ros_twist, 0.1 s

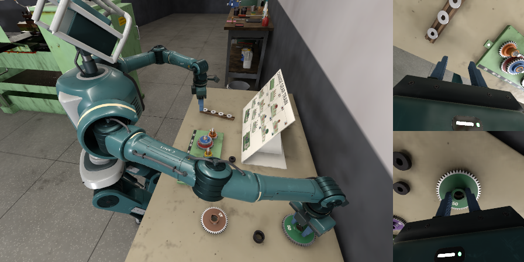R 524 -579 26, 0 0 -100, 5 -100 0, 33. L 457 88 110, 0 0 -100, -30 -96 0, 50. Base. Camera 127 -709 687, 26 70 -66, 93 -38 -3

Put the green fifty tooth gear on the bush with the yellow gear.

right_twist: {linear: {x: -0.010, y: 0.017, z: 0.180}, angular: {x: 0.00, y: 0.00, z: 0.00}}
right_gripper: {position: 0.000}
left_twist: {linear: {x: 0.000, y: 0.000, z: 0.000}, angular: {x: 0.00, y: 0.00, z: 0.00}}
left_gripper: {position: 0.050}
cmd_vel: {linear: {x: 0.000, y: 0.000}, angular: {z: 0.00}}
